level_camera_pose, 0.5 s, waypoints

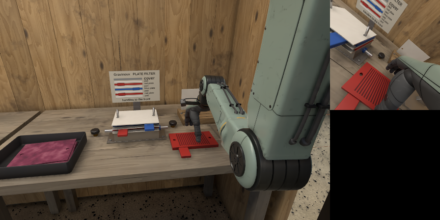R 122 384 711, 1 100 -1, -15 1 99, 115, tips 19 -18 145, 28 130 146, 5 131 147, -16 131 143. Base. Camera 1261, 0 37 93, 100 0 0
R531596428501600499485501599115t500500500i500500500m500500500r500500500 B500500500

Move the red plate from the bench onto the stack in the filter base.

R531606429500600501488498599115m500501500
